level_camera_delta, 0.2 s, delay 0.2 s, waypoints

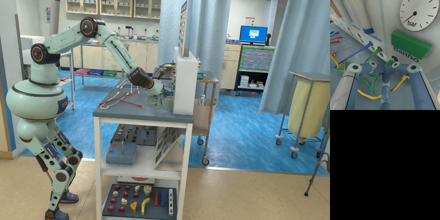R 34 388 1392, 62 50 61, 36 51 -78, 1, tips 0 -9 134, 5 3 130, -8 7 134. Base. Camera 1336, 2 33 94, 100 -7 0

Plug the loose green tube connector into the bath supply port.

R501500499500499499499t500509494i495497497m511491491 B500499500
